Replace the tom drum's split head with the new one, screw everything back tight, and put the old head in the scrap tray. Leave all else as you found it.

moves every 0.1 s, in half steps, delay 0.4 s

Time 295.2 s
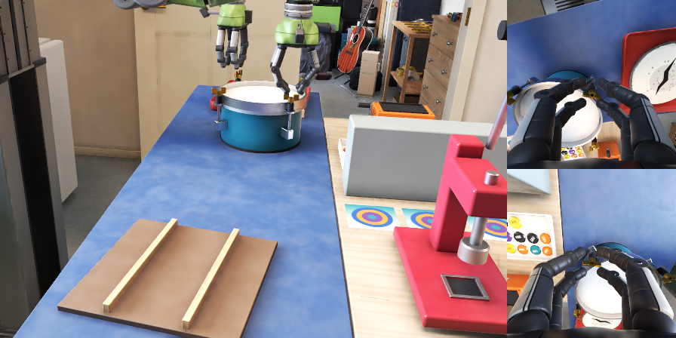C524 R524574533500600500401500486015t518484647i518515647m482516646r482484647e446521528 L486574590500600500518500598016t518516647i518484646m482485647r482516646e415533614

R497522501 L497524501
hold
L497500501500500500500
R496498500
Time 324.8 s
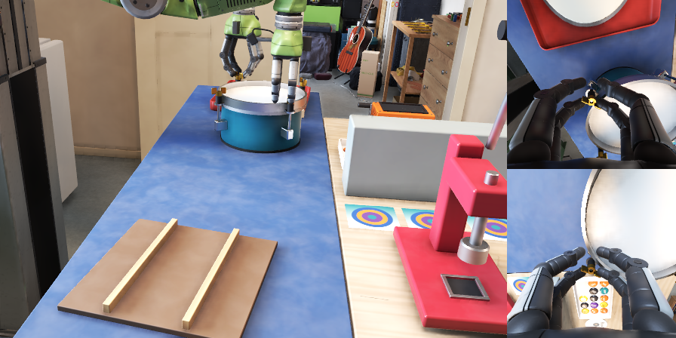C524 R519581538500600499511501599015t518484647i518515647m482517647r482483647e442527530 L492580594500600500591500459016t518516647i518484646m482483647r482517647e418526614

R497498501500512500500 L498498496500512500500
R497498501500512500500r500506498 L498498496500512500500m500505499
R497498501500512500500m500494498 L497500498500512500500r500493498
R497500501500512500500 L497500498500512500500
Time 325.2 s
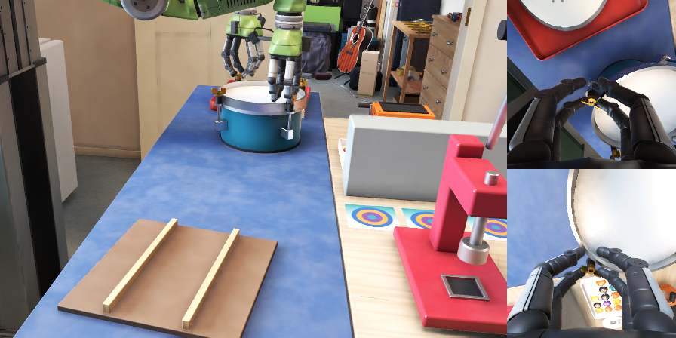C524 R519581539500600499530500595015t518484647i518515647m482517647r482483647e442528530 L493581593500600500582500442016t518516647i518484646m482483647r482517647e419525614

R497500501500512500500r500507498 L495498497500512500500
R497498501500512500500 L496500495500512500500m500506499
R497498501500512500500m500494498 L498500496500512500500
R497498498500512500500 L495500497500512500500m500506498r500492497
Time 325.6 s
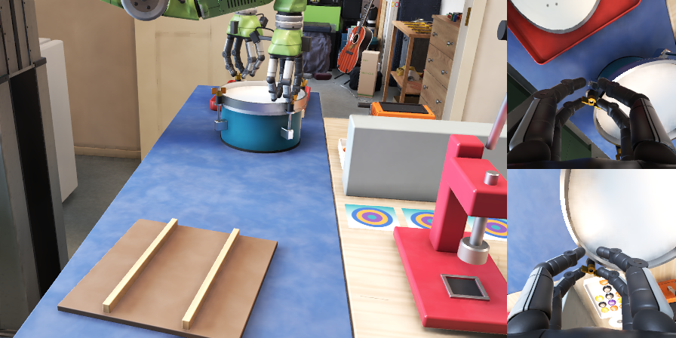C524 R519581539500600499537500593015t518484647i518515647m482517647r482483647e442528530 L493581593500600500577500436016t518516647i518484646m482483647r482517647e419525614

R497498498500512500500r500508497 L495500497500512500500m500507498
R497498501500514500500m500493498 L495500497500512500500
R497498501500514500500r500508497 L495500497500512500500m500507498
R497498501501512498500 L496500495500512500500
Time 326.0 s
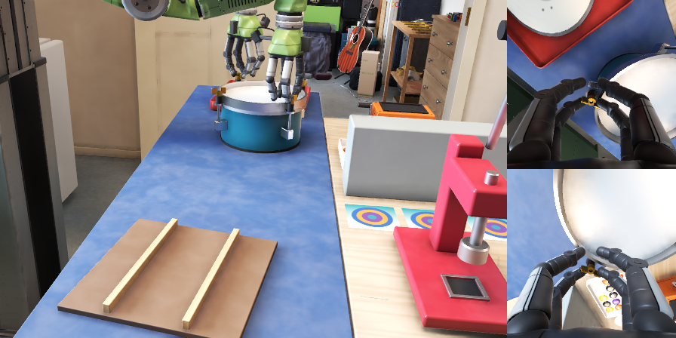C524 R519581540500600499543501590015t518484647i518515647m482516647r482483647e443528531 L494580593500600500572500431016t518516647i518484646m482483647r482517647e419525614

R497498501501512498500 L496500495500512500500m500507497r500491497
R497498501500512500500r500509497 L495500497500512500500
R497498501500512500500m500492498 L495500497500512500500m500508497
R497498501500514500500 L495500497500512500500r500491497
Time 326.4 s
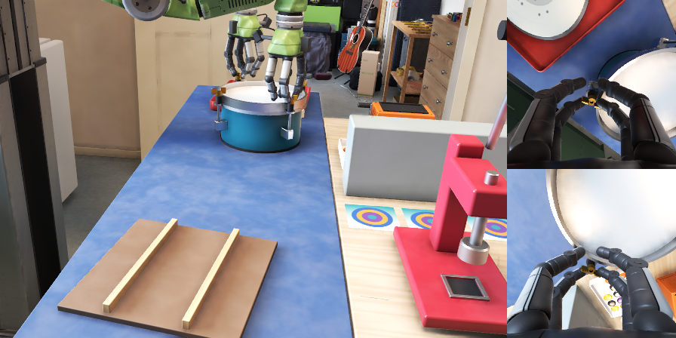C524 R519581540500600499550501587015t518484647i518515647m482517647r482483647e443528531 L494580593500600501567500426016t518516647i518484646m482483647r482517647e419524614

R497498501500514500500r500510497 L495498497500514500500
R497498501500512500500 L495500497500514500500
R497498501500512500500m500492497 L496500495500512500500m500509497r500490497
R497498501500514500500 L495498497500512500500
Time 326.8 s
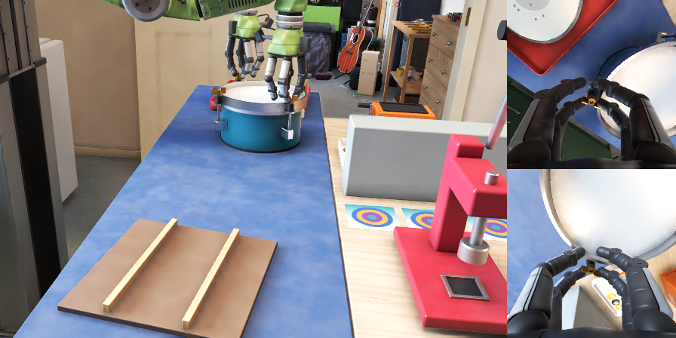C524 R519581540500600499555500583015t518484647i518515647m482517647r482483647e443529531 L494581592500600501562500422016t518516647i518484646m482483647r482517647e419524614

R497500501502514501500r500511497 L495500497499514502500e505504499
R497498501502514501500m500492497r500511496 L495500497499514502500r500490496
R497498501500520500500m500492497e505498499 L496498495500520500500e505510499
R499500502500526500500m500491497r500512496 L496498495500526500500m500510497r500489496
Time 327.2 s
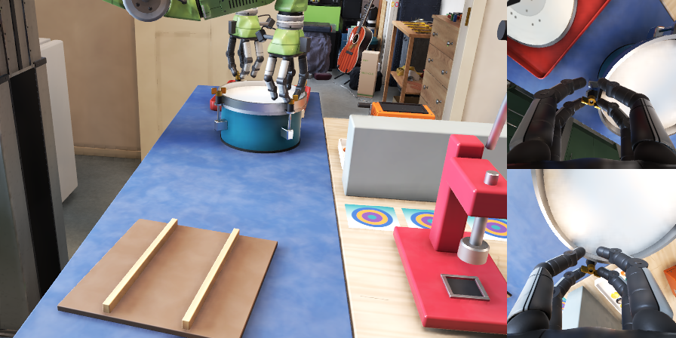C524 R520581540500600499561500579015t518484647i518515647m482516647r482483647e443529531 L494581592501600501556500417016t518516647i518484646m482483647r482517647e419524613

R497498501500524500500 L496498495500524500500
R497498501500518500500 L496500495500518500500
R497498501501514498500r500512496 L495500497500516500500m500511496
R497498501501514498500 L495500497500514500500r500489496
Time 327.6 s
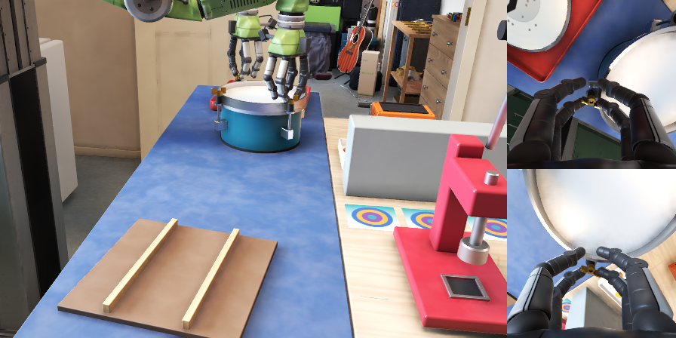C524 R520581541500600500569500573015t518484647i518515647m482516647r482483647e444529531 L495581592500600500548500412016t518516647i518484646m482483647r482517647e420525613

R496498500500496500500r500513496 L497498501500496500500
Rm500490497 Lm500512496
Lr500489496
R497498501500504500500r500513495
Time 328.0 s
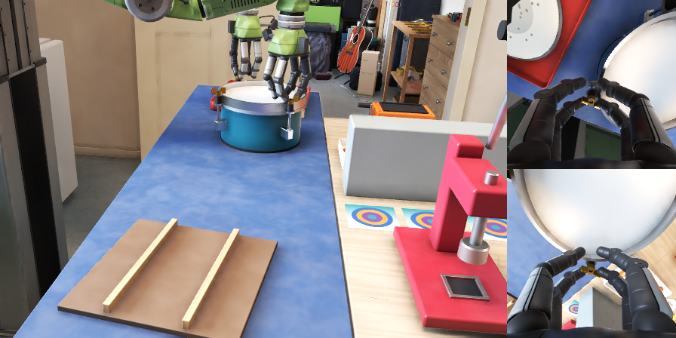C524 R520581541500600500577500564015t518484647i518515647m482517647r482483647e444529531 L495580591501600501537500407016t518516647i518484646m482483647r482517647e420525613

Lm500512496
L497498498500508500500
L498498496500520500500
Rm500490497 L498500496500528500500
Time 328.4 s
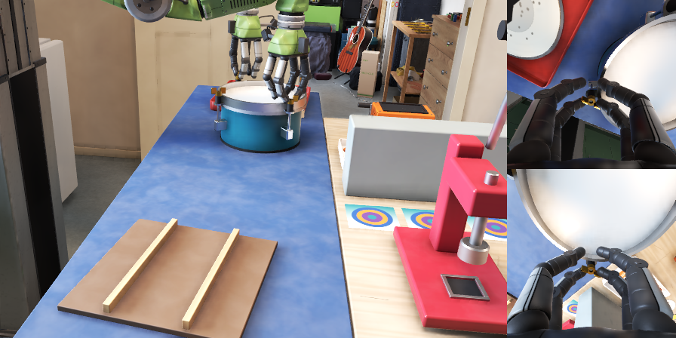C524 R520581541500600500575500567015t518484647i518515647m482516647r482484647e444529531 L495581591501600501540500408016t518516647i518484646m482483647r482516647e420525613

L498500496500532500500m500513495r500488496
Rm500489496 L498500496500530500500
R497498501500500500500 L497498501500498500500m500514495
hold
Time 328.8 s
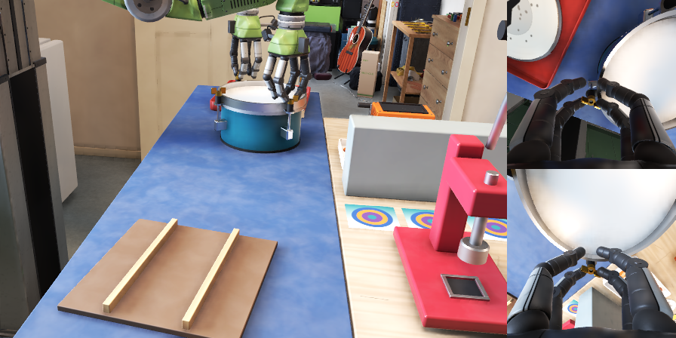C524 R520581541500600500575500566015t518484647i518515647m482516647r482484647e444529531 L495580591501600501535500406016t518516647i518484646m482483647r482516647e420525613

hold
Lm500514495
hold
Rr500514494 L497498501500500500500
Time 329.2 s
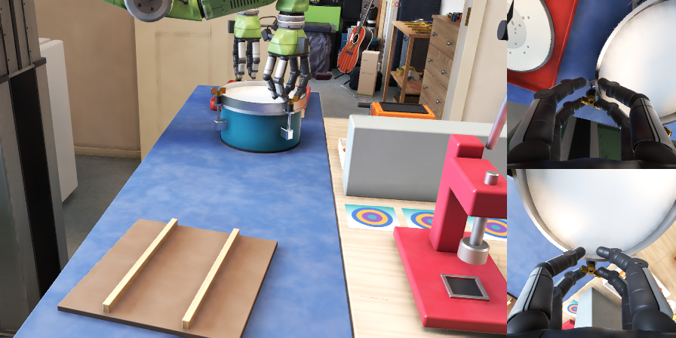C524 R520581541500600500575500567015t518484647i518515647m482516647r482484647e444529531 L495580591501600501525501403016t518516647i518484646m482483647r482516647e421524613

R497498498500486500500m500489496 L496498502500486500500
R493498496500468500500t500499500i500502500m500490497r500512495 L495498504500468500500t500501500i500498500m500513495r500490496
R491498495500454500500t500497500i500504500m500493497r500509495 L494498506500454500500t500503500i500497500m500510495r500493496
R492498493500448500500m500494497 L495498509500450500500r500494496
R494494494500456500500m500497498r500506497 L494496506500456500500m500506496r500496497
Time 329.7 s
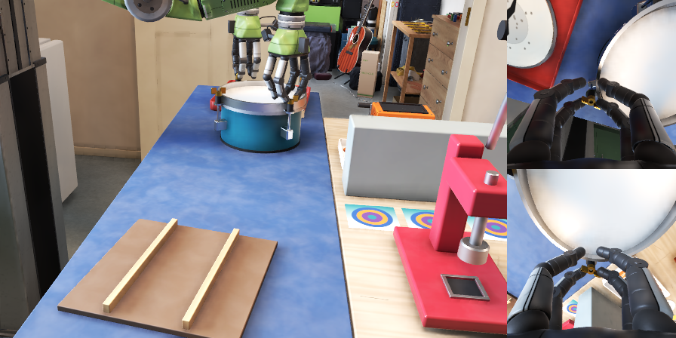C524 R520581541500600500574500567015t518484647i518515647m482516647r482484647e444529531 L495580591501600501528501404016t518516647i518484646m482483647r482516647e421525613

R496492495500466500500m500499499r500504498 L495492504500466500500m500503498r500498499
R497484498500480500500t500494500i500506500m500507500r500495500 L496484502500480500500t500506500i500494500m500495500r500506500
R496472500500492500500t500489500i500511500m500515501r500486501 L498472503500492500500t500511500i500488500m500486501r500515501
R484456488500484500500t500484500i500516500m500522501r500477502 L505456515500482500500t500516500i500484500m500477502r500523502
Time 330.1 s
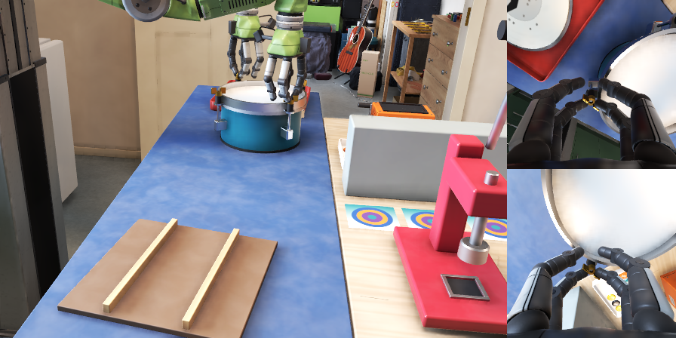C524 R519581539500600500550500587021t518482647i518518647m482513645r482487644e443529530 L494581592500600501556501417021t518518647i518482646m482488645r482513645e420526613

R468444471500464500500t500486500i500514500m500520502r500478503 L512444533500462500500t500514500i500485500m500478502r500520502
R445454448500434500500m500513501 L524454557500434500500m500485502
R426474425500408500500 L535474577500410500500r500506501
R424488421499402502500i500502500 L537488581500402500500t500501500
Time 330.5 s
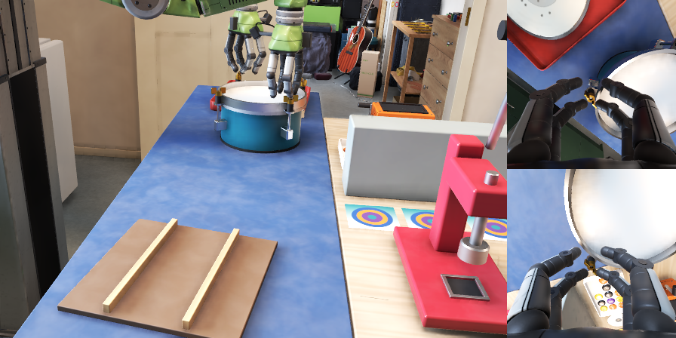C524 R519577539500600500535500594032t518476647i518524647m482518645r482484644e443527530 L494577593500600501569500428032t518524647i518477646m482484644r482517644e420526613

R433492426499406502500 L535490573500406500500
R450494444498428503500 L525494555500430500500
R468496464498454503500 L516496535501456498500
R483498482499476502500 L508496517501478498500
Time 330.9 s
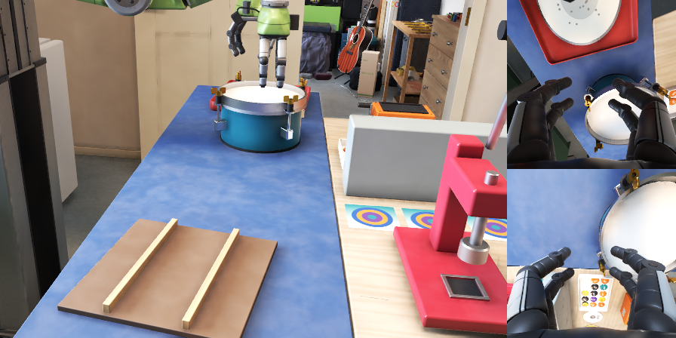C524 R508568528501600500489500599059t518462647i518537647m482537647r482463647e433526525 L499569604500600500594500466060t518538647i518462646m482463647r482537646e425523616

L501496505
R496500500
hold
hold
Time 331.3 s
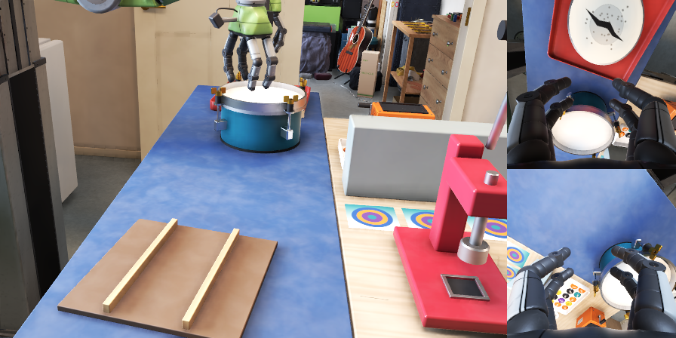C524 R498567516501600500440500580060t518462647i518538647m482538647r482462647e423524521 L505567617500600500598500520060t518538647i518462646m482462647r482538647e431523620

hold
hold
hold
hold
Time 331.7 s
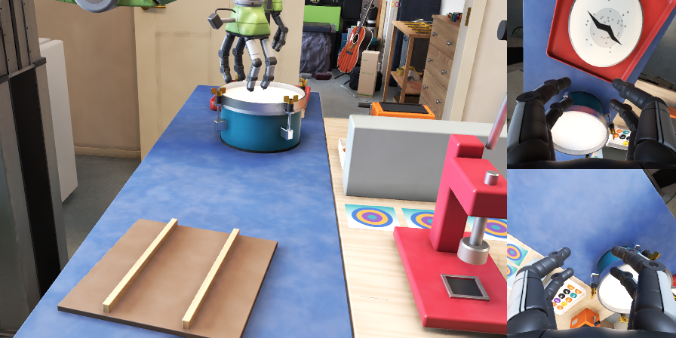C524 R497567515500600500437500578060t518462647i518538647m482538647r482462647e422524521 L506567617500600500597500523060t518538647i518462646m482462647r482538647e431523620

hold
hold
hold
hold
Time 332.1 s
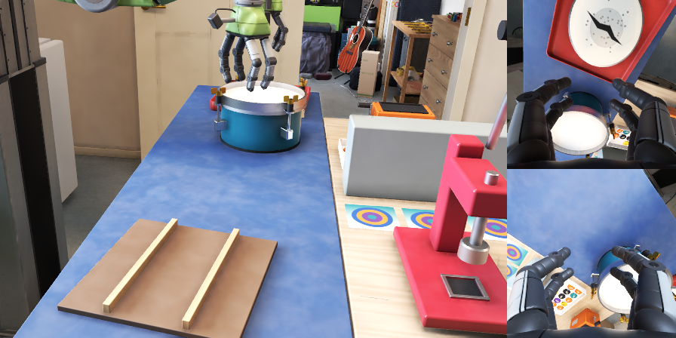C524 R497567516500600500437500578060t518462647i518538647m482538647r482462647e422524521 L506567617500600500597500523060t518538647i518462646m482462647r482538647e431523620

hold
hold
hold
hold
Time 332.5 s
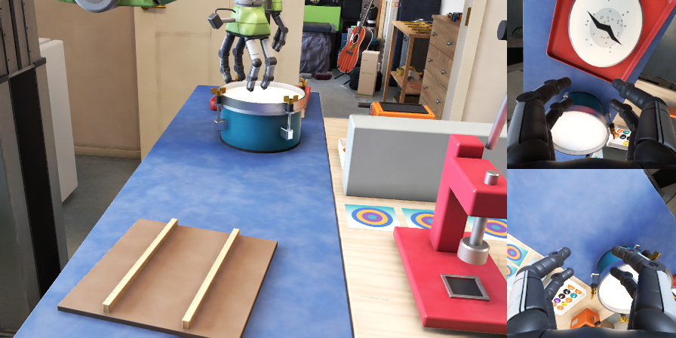C524 R497567516500600500437500578060t518462647i518538647m482538647r482462647e422524521 L506567617500600500597500522060t518538647i518462646m482462647r482538647e431523620

done
